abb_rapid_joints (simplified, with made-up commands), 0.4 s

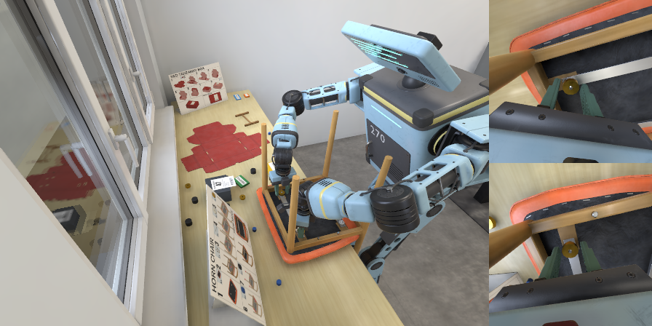R joints 95 25 -102 90 77 -73 157, 480 -105 73, 0 0 -100, -100 -2 0, 38. L joints 106 24 -118 92 88 -62 43, 474 120 73, -1 0 -100, -45 -89 0, 38. Torso joints 472. Base. Camera 778 720 945, -13 -77 -62, -98 21 -6
T_ROB_R: MoveAbsJ [94.9,24.9,-101.6,90.3,77.4,-73.4,157.1], v10, fine, tool0;
T_ROB_R: g_MoveTo 38.2;
T_ROB_L: MoveAbsJ [106.4,23.6,-118.3,92.4,87.5,-61.5,42.7], v10, fine, tool0;
T_ROB_L: g_MoveTo 38.4;
Set_torso [471.7];
Set_base [0.0,0.0,0.0];

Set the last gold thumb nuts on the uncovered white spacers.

T_ROB_R: MoveAbsJ [97.8,25.9,-100.1,93.0,79.7,-76.3,157.8], v100, fine, tool0;
T_ROB_L: MoveAbsJ [108.3,24.5,-117.3,94.1,88.7,-63.2,42.8], v50, fine, tool0;
Set_base [0.0,-0.1,0.0];
